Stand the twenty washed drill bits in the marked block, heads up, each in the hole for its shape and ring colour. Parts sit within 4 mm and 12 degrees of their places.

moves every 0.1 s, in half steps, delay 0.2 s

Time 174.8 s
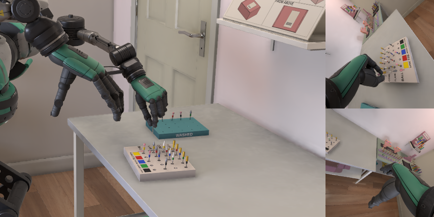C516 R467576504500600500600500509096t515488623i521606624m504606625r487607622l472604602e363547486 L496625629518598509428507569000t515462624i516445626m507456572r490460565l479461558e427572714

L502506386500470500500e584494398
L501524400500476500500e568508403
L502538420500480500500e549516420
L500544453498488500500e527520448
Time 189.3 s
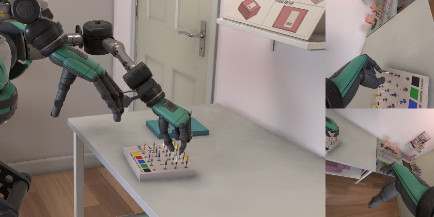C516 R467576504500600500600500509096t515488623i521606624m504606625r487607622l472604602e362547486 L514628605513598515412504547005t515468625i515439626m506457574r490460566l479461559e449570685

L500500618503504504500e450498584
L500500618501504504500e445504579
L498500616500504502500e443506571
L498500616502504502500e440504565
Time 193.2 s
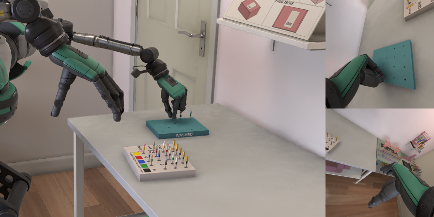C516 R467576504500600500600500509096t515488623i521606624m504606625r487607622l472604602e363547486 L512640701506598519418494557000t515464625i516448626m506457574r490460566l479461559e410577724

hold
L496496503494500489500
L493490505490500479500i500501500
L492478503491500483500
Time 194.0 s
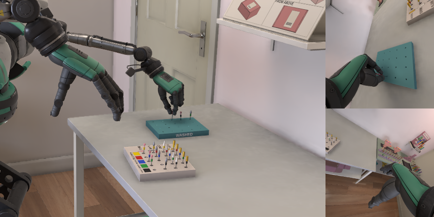C516 R467576504500600500600500509096t515488623i521606624m504606625r487607622l472604602e362547486 L511634701516598514418505557000t515462624i516445626m506457572r490460565l479461558e404577727

L480466412498496500500
L480484396498496500500t500499500
L479496392500496500500
L477500392500496500500
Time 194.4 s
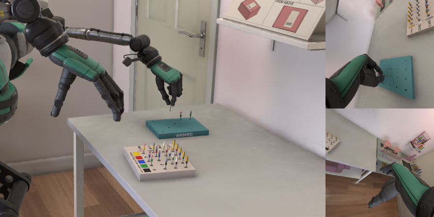C516 R467576504500600500600500509096t515488623i521606624m504606625r487607622l472604602e363547486 L508625687516598514417506555000t515462624i516445626m506457572r490460565l479461558e405574726

L477500392498496498500
L477500392498496498500e541486481
L477500392500496500500e550486475
L477498392500496500500e556490470
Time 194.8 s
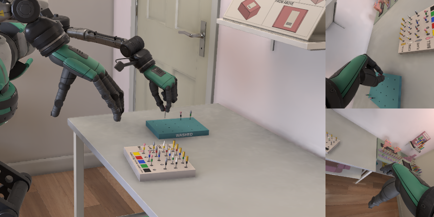C516 R467576504500600500600500509096t515488623i521606624m504606625r487607622l472604602e363547486 L504625665516598514415507553000t515462625i516445625m506457572r490460565l479461558e411573724

L477502392498494500500e561496465
L479498394e562490459
L479500394500496498500e566492450
L477500392500496498500e567492443
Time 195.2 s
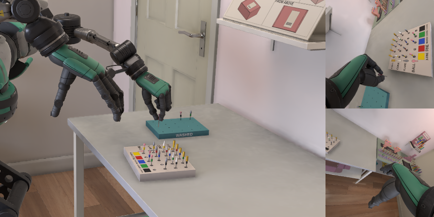C516 R467576504500600500600500509096t515488623i521606624m504606625r487607622l472604602e363547486 L499625643516598514414507550000t515462625i516445625m506457572r490460565l479461558e424571716

L475512395500496500500e569500433
L482524410e557508441
L486538431498498498500e544516448
L491542463
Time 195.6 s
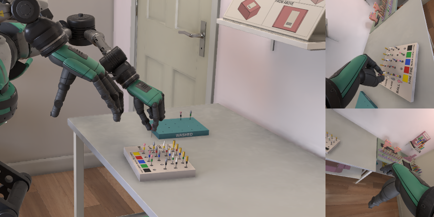C516 R467576504500600500600500509096t515488623i521606624m504606625r487607622l472604602e362547486 L495626621516598515412507548000t515462625i516445625m506457572r490460565l479461558e437570704

L496534487500498500500
L500518498
hold
L500500500
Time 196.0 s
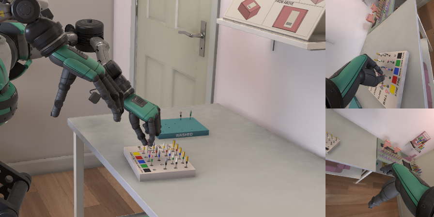C516 R467576504500600500600500509096t515488623i521606624m504606625r487607622l472604602e363547486 L493633614516598515412508547000t515462625i516445625m506457572r490460565l479461558e441573700

hold
hold
L496504503499500496500
L494510503499500494500
L494514503
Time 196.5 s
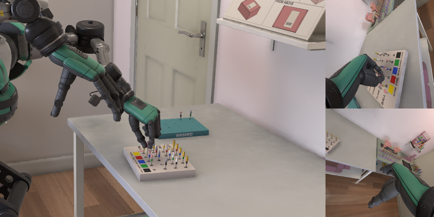C516 R467576504500600500600500509096t515488623i521606624m504606625r487607622l472604602e363547486 L493634614517597515412508546000t515462625i516445625m506457572r490460565l479461558e441574700

L498512500
L500514500
L500516500
hold
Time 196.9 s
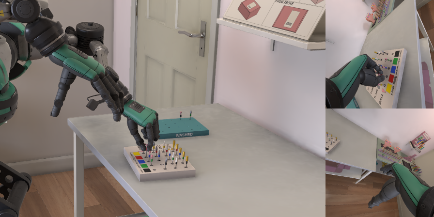C516 R467576504500600500600500509096t515488623i521606624m504606625r487607622l472604602e363547486 L493637614519597514412510546000t515462625i516445625m506457572r490460565l479461558e441576700

hold
hold
Lt500499500i500501500
Lt500499500i500501500
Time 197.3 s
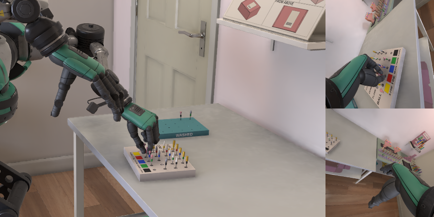C516 R467576504500600500600500509096t515488623i521606624m504606625r487607622l472604602e363547486 L493639614519597514412510546000t515462625i516445625m506457572r490460565l479461558e441577700

L500500500t500501500i500499500
Lt500502500i500498500
Lt500503500i500497500
Lt500503500i499496500
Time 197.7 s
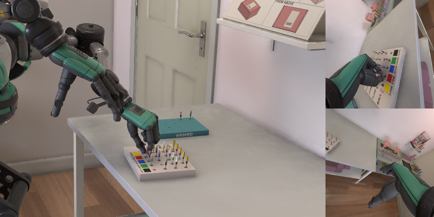C516 R467576504500600500600500509096t515488623i521606624m504606625r487607622l472604602e363547486 L493639614519597514412510546000t515463625i516444626m506457572r490460565l479461558e441577700

Lt500504500i499496500m500500501r500500501l500500501
hold
Lm500500501
Lm500500501
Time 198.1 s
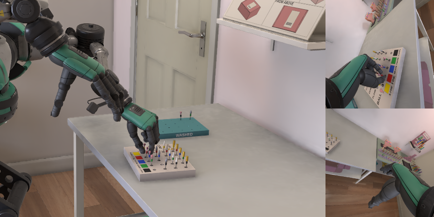C516 R467576504500600500600500509096t515488623i521606624m504606625r487607622l472604602e363547486 L493639614519597514412510546004t515467625i516440626m506457573r490460565l478461559e441577700

L498490500i500499500
L498476500
L502458512502502500500
L509446529e480468524
L516452556500504500500e463470541
